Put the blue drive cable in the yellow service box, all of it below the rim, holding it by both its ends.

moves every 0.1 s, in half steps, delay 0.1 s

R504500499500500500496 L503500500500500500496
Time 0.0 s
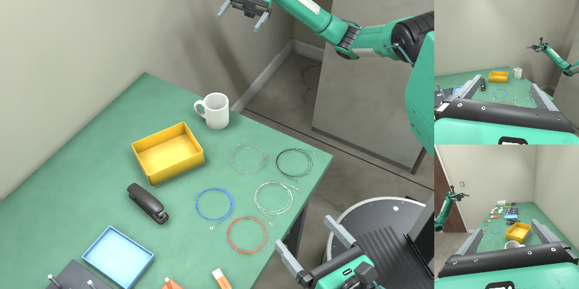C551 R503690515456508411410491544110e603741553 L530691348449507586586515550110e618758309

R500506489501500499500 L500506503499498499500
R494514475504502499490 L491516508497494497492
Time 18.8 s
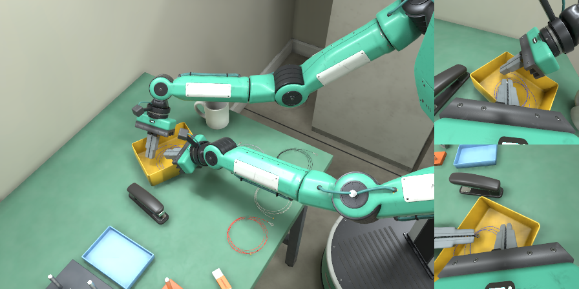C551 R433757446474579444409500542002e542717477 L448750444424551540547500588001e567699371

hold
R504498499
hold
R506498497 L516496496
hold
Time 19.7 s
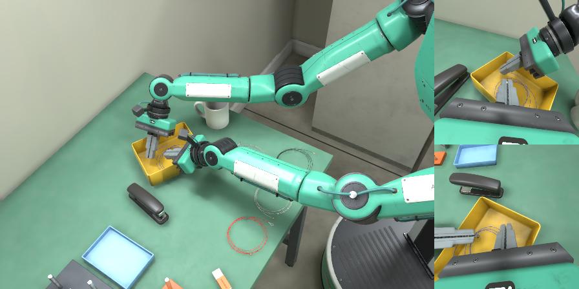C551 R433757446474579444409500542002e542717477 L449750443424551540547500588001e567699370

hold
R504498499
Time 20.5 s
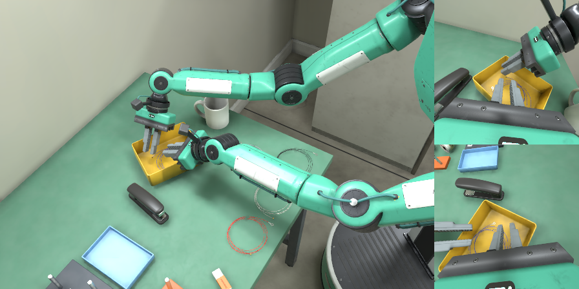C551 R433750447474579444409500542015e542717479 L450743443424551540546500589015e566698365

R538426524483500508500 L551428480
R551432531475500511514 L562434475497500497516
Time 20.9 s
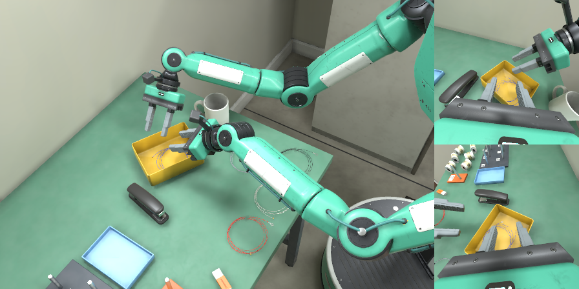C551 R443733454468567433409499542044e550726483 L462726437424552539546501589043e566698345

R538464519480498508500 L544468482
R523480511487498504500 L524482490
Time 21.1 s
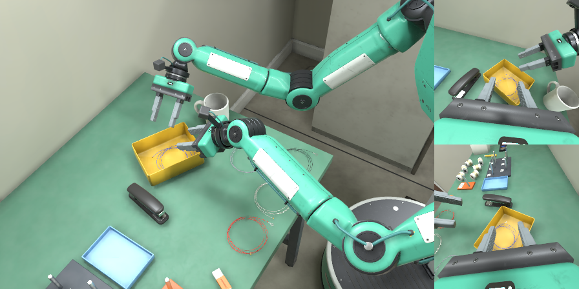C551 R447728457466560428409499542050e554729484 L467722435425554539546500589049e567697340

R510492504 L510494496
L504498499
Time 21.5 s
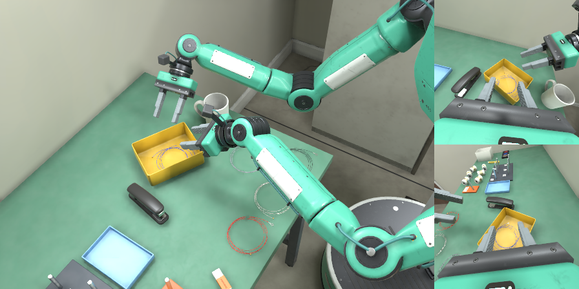C551 R448728457466559426409500542050e554730484 L468721435425554539547500589049e567697339

hold
hold
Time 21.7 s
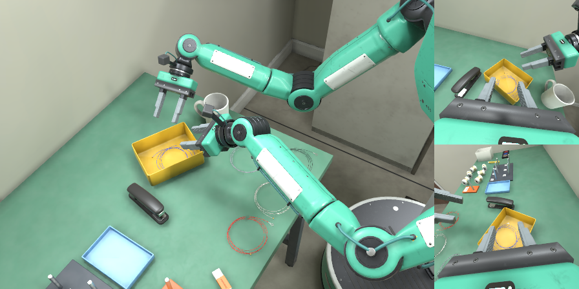C551 R448727457466559426409500542050e554730484 L468721435425554539547500589049e567697339

hold
hold
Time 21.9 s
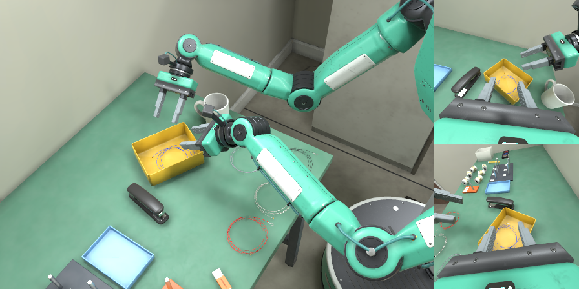C551 R448728457466559426409500542050e554730484 L468721435425554539547500589049e567697339

hold
hold
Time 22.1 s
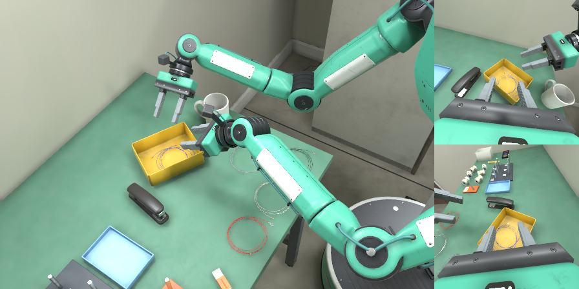C551 R448728457466559426409500542050e554730484 L468721435425554539547500589049e567697339

done
